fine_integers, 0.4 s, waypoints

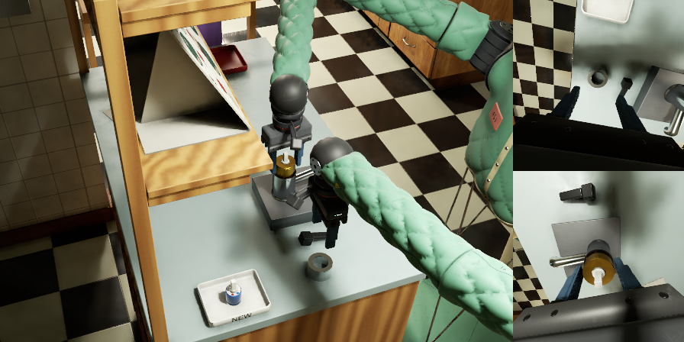R 697 -3 141, 0 0 -100, 96 29 0, 57. L 650 222 143, 0 0 -100, 17 -99 0, 66. Base. Camera 933 1125 1185, -11 -72 -68, -99 14 1
69659,-324,14062,-18661,-25234,19,5669,65034,22160,14267,31294,2641,-3,6603,0,0,0

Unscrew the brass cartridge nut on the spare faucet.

69703,-317,14131,-20085,-24124,41,3568,65000,22147,14252,31314,2666,25,6603,7,-26,1
